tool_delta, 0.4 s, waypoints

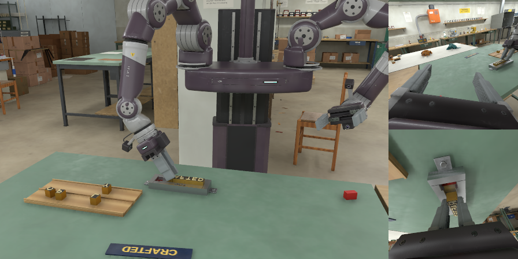R -69 420 890, 52 84 -14, 25 1 97, 21. L 411 279 928, -63 7 -77, -72 31 62, 94. Base. Camera 1312, 0 31 95, 100 0 0

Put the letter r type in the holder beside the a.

R500501503500500500479 L500500500500500500500 B500500500
